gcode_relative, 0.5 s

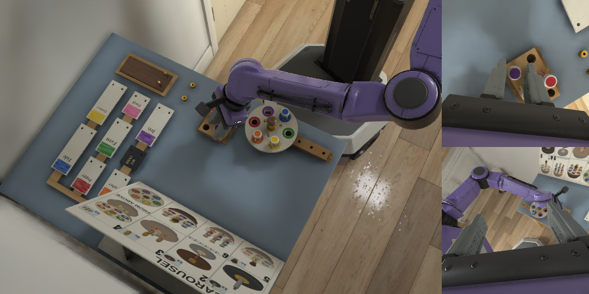R 356 -66 582, 24 75 -61, 83 -49 -27, 94. L 551 48 67, 38 -16 -91, -38 -92 0, 30. Camera 775 456 1137, -17 -31 -93, -75 66 -9

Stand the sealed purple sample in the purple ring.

T2 G91 G1 X-0.2 Y-0.1 Z2.9 A0.0 B0.0 C0.0 S0.0
